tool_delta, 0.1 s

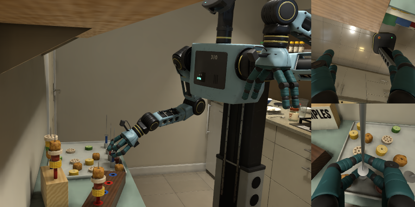R -176 467 1312, -75 57 -33, -41 0 91, 0, tips 19 -6 128, 19 3 127, -19 11 130, -19 -11 130. L 304 121 799, 0 100 0, -50 0 86, 112, tips 19 66 131, 19 -66 131, -19 -66 131, -19 66 131. Base. Camera 548, 1 18 98, 100 -4 0

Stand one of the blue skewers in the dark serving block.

R500500500t500517491i500478485m500470481r500531480 L500500500 B500500500
